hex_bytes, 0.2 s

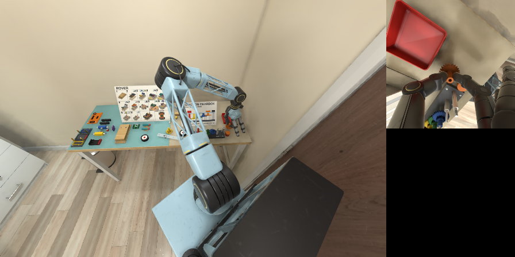R 295 773 692, 3 100 -2, 53 -3 -85, 8, tips 0 -18 175, 30 118 163, 0 13 177, -30 118 162. Base. Camera 1635, 0 77 64, 100 0 0

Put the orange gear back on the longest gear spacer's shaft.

79B80A64F7F47F68F9FFF8008008008007BE8328008008008007BC833800800800
